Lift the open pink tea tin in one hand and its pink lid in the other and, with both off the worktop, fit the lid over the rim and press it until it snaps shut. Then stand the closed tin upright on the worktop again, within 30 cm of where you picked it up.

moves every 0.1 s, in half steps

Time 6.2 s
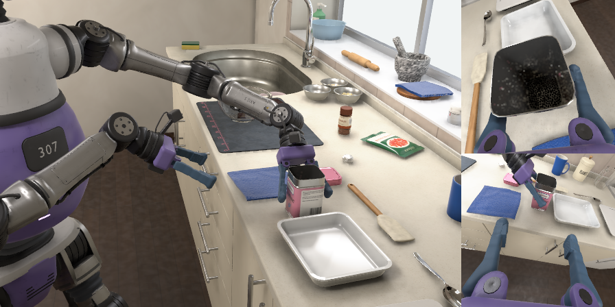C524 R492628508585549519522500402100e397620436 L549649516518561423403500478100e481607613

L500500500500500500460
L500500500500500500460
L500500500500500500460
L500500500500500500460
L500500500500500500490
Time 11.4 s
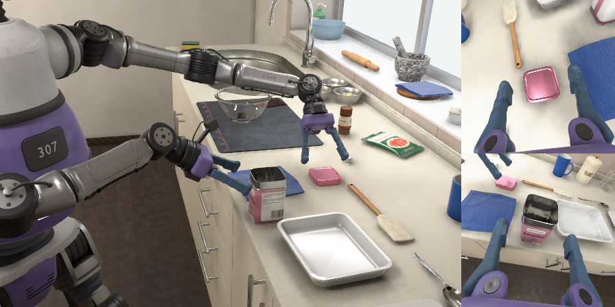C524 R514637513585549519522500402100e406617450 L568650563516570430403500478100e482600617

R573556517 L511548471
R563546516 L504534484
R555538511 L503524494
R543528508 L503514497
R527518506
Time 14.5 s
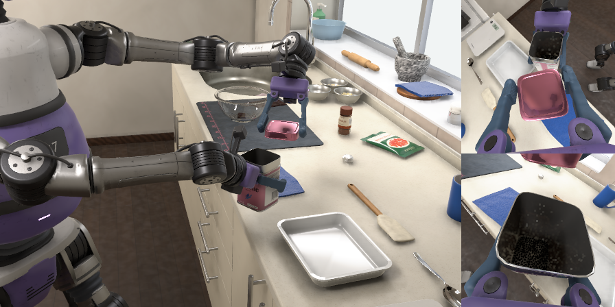C524 R524634510557549566576500435081e415603455 L532611524481570431404500527081e486589614

R481496485500474500500 L434498418500520500500
R481498485500474500500 L440502418500518500500
R481500485500476500500 L449504426499512501500
R483500483500482500500 L465506441
R487498488497488500500 L479506464
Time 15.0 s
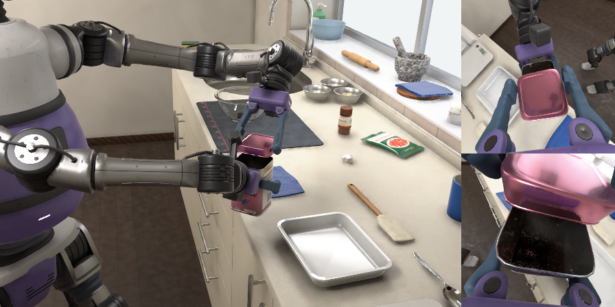C524 R519633506539548578589500455081e417599459 L516611502470570435409500542081e489591601

R493500493 L491506486500500500500
L499506499
hold
hold
L500500500
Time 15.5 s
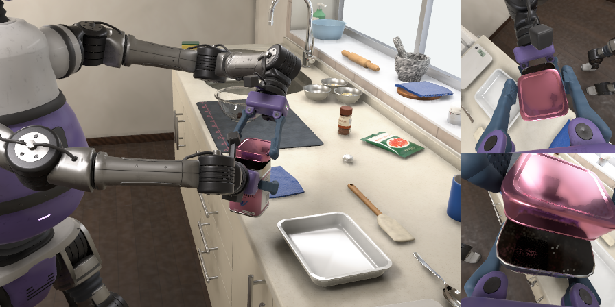C524 R517633505536549579591500458081e417598459 L515612499470570435409500542081e489592600

hold
hold
L491502483
L484502468
L485502469
L493502485
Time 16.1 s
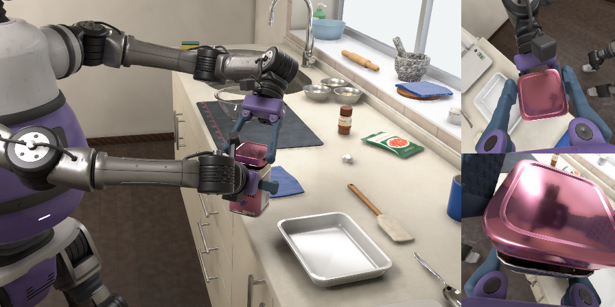C524 R517634505536549579591500458081e417598459 L512613494470570435409500542081e490592597

L497506494
L499508499
L500512500
L500516500
L500522500e499502504
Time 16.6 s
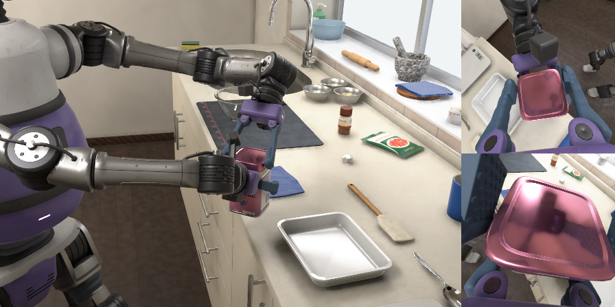C524 R517633505536549579591500458081e417598459 L512615493470570435409500542081e489594597

L500524500
L500524500
L500524500
L501522501
L500516503
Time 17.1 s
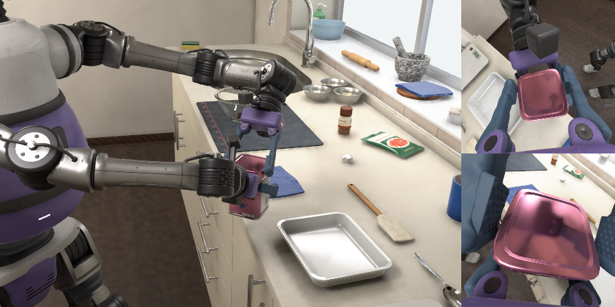C524 R517635504536549579591500458081e417599459 L512619493470570435409500542081e489595597

L500504503
L501494501
R500490497500500500500 L500490500
L500492500
L500494500
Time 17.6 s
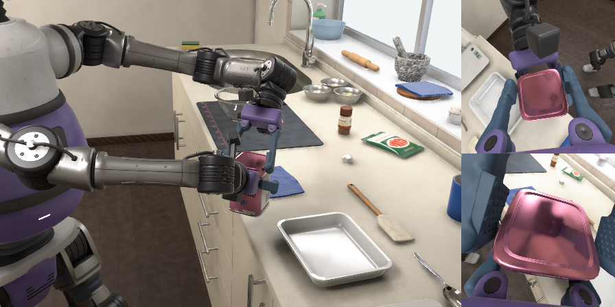C524 R517633505537549579591500458081e417598459 L512617493470570435409500542081e489594597

hold
R499502499
hold
L500496500500500500519
hold
hold
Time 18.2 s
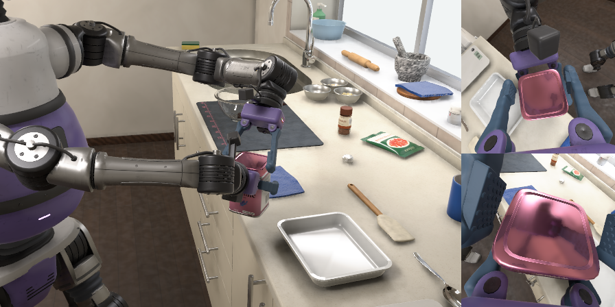C524 R517634504537549579591500458081e417598459 L512617493470570435409500542097e489594597

hold
L502496507
L509470534
R501498501500502500500 L517442560500498500500
R510498510500512500500 L514434572500486500500
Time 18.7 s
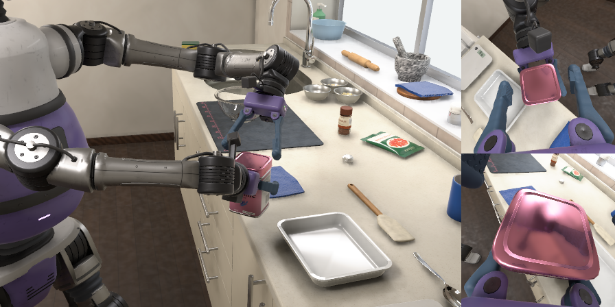C524 R517634505537549579591500457081e417599458 L514610500471570435409500541100e489591602

R519500518500524500500 L509440572500474500500
R520502522500532500500 L502446571500466500500
R522504521499536499500 L495450569500466500500
R520504519499536499500 L490462560501472501500
R520506519500536500500 L490474546501478501500
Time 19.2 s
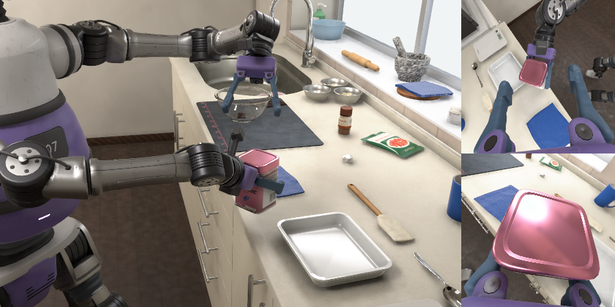C524 R523635510558550564574500433081e414604453 L514596519491570429401500513100e483584624

R520510517501536499500 L493486524500488500500
R519512515501536499500
R516516512500536500500 L500500500
R514516514500534500500e510492518
R513520512501534501500
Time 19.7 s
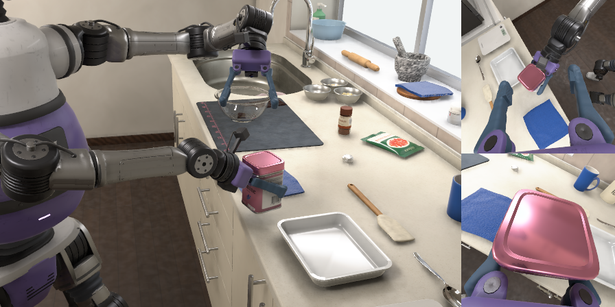C524 R528638514575549544551499414081e415601454 L513594522494570429400500508100e481583627

R510524510501536501500 L500500500
R510528504500536500500
R509530503500530500500
R506534503500518500500
R501534501500508500500
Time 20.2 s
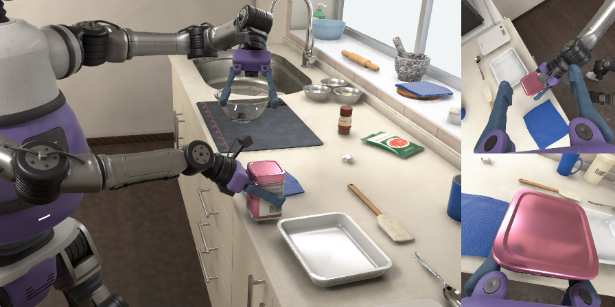C524 R531647516585549520523500403081e415609466 L513594522494570429400500508100e481583627

R500522500
hold
R499502499500500500500
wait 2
R501502499500500500519
hold
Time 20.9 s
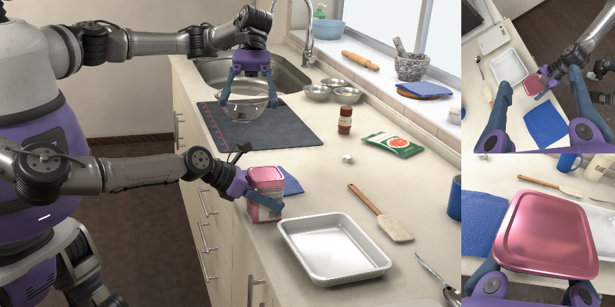C524 R530650517585549519522500403081e414611467 L513594522494570429400500508100e481583627

hold
hold
hold
hold
R497498500
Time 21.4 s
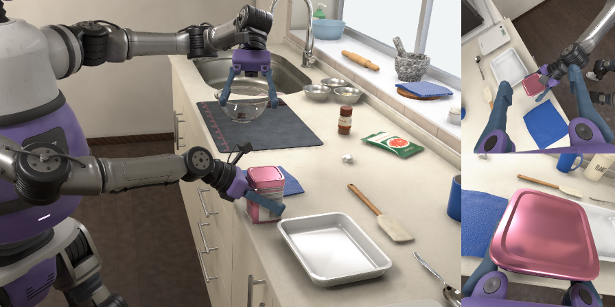C524 R531650516585549519522500403100e414611467 L513594522494570429400500508100e481583627

R474484495
R447468488
R433456483
R430450483
R430446486e476496433
